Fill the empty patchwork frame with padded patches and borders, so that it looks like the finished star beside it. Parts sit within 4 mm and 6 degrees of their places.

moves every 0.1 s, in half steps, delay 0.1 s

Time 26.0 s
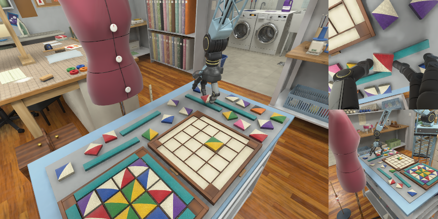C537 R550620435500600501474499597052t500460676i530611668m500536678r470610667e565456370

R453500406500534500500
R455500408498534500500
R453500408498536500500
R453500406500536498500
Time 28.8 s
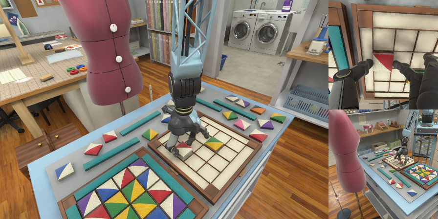C537 R510627357501600500576499565052t500460676i530611668m500536678r470610667e523450317

R502510500
hold
R500502500
hold
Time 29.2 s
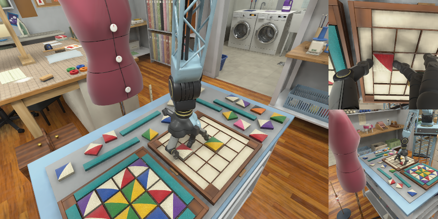C537 R510630357501600501576499565052t500460676i530611668m500536678r470610667e523451319

R500500500
Rt500502500m500497500
Rt500501500m500499500
R500502500t500499500m500501500
hold
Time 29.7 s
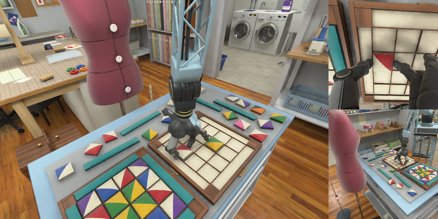C537 R510630356501600501576499565053t500460676i530611668m500537678r470610667e523452319

Rt500499500m500501500
R500498500t500498500m500501500
R500494500t500496500m500503500
R500484500t500493500i500505497m500507500r500505497
R500474500t500491500i500509493m500510500r500509494
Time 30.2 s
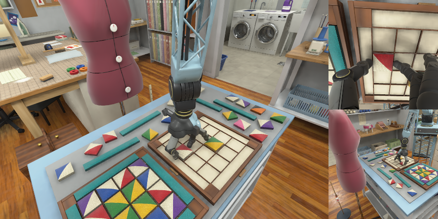C537 R510630357501600501576499565057t500458676i530611668m500538678r470610667e523451319

R495466503t500489500i500510492m500511500r500510493
R486462511500498500500t500491500i500508493m500510500r500508493
R471468523500496500500i500506495r500506495
R457480537500494500500
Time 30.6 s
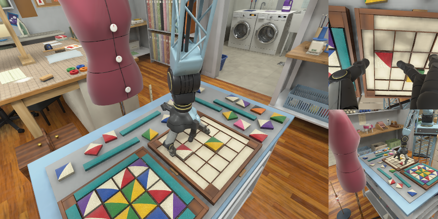C537 R508623357500600500576500565079t500448676i530621660m500550678r470620660e524447315

R442494549500492500500
R431502557500492500500
R428508560500492500500
R428512560500492500500
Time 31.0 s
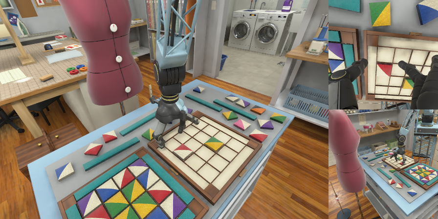C537 R497620367500600500572500569085t500445676i530624657m500553678r470625657e520452313

R432516559500490502500
R433518555500490502500
R442520549500492502500
R452520538500494502500
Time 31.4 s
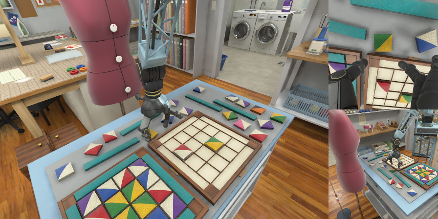C537 R483624380501600500567500574085t500445676i530624657m500553678r470624657e514463317

R469516526500496502500
R483512514500496502500
R492508508
hold
